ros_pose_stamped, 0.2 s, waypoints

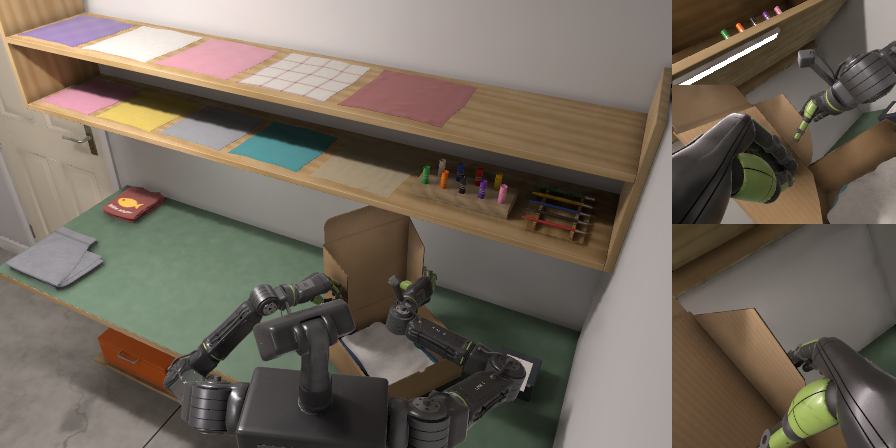R 638 -190 268, 88 34 -32, 40 -90 16, 96, tips 15 -12 123, 21 99 126, 4 106 126, -12 107 121, -28 104 102. L 493 9 283, 37 -54 -76, -44 61 -65, 0, tips 14 -42 123, 22 -51 125, 4 -50 124, -13 -51 122, -28 -53 110. Base. Camera -681 -119 1384, 81 9 -58, 11 -99 0
right_pose: {position: {x: 0.6379, y: -0.1899, z: 0.2676}, orientation: {x: -0.784, y: -0.216, z: -0.580, w: 0.056}}
right_gripper: {position: 0.0960}
right_thumb: {thumb_x: 0.0150, thumb_y: -0.0123, thumb_z: 0.1227}
right_index: {index_x: 0.0209, index_y: 0.0994, index_z: 0.1258}
right_middle: {middle_x: 0.0038, middle_y: 0.1063, middle_z: 0.1256}
right_ring: {ring_x: -0.0124, ring_y: 0.1070, ring_z: 0.1215}
right_little: {little_x: -0.0283, little_y: 0.1041, little_z: 0.1020}
left_pose: {position: {x: 0.4929, y: 0.0091, z: 0.2831}, orientation: {x: -0.285, y: 0.893, z: -0.335, w: 0.098}}
left_gripper: {position: 0.0000}
left_thumb: {thumb_x: 0.0138, thumb_y: -0.0420, thumb_z: 0.1235}
left_index: {index_x: 0.0216, index_y: -0.0511, index_z: 0.1252}
left_middle: {middle_x: 0.0043, middle_y: -0.0505, middle_z: 0.1244}
left_ring: {ring_x: -0.0128, ring_y: -0.0511, ring_z: 0.1216}
left_little: {little_x: -0.0280, little_y: -0.0529, little_z: 0.1095}
base: {forward: 0.0000, left: 0.0000, turn_left: 0.000}

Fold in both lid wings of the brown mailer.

right_pose: {position: {x: 0.6361, y: -0.1910, z: 0.2663}, orientation: {x: -0.783, y: -0.217, z: -0.580, w: 0.055}}
right_thumb: {thumb_x: 0.0150, thumb_y: -0.0127, thumb_z: 0.1236}
right_index: {index_x: 0.0199, index_y: 0.0964, index_z: 0.1268}
right_middle: {middle_x: 0.0040, middle_y: 0.1065, middle_z: 0.1258}
right_ring: {ring_x: -0.0122, ring_y: 0.1066, ring_z: 0.1215}
right_little: {little_x: -0.0282, little_y: 0.1047, little_z: 0.1029}
left_pose: {position: {x: 0.4911, y: 0.0080, z: 0.2820}, orientation: {x: -0.285, y: 0.893, z: -0.335, w: 0.098}}
left_thumb: {thumb_x: 0.0148, thumb_y: -0.0460, thumb_z: 0.1225}
left_index: {index_x: 0.0211, index_y: -0.0487, index_z: 0.1244}
left_middle: {middle_x: 0.0043, middle_y: -0.0507, middle_z: 0.1249}
left_ring: {ring_x: -0.0128, ring_y: -0.0516, ring_z: 0.1216}
left_little: {little_x: -0.0278, little_y: -0.0535, little_z: 0.1095}
base: {forward: 0.0002, left: -0.0001, turn_left: 0.000}
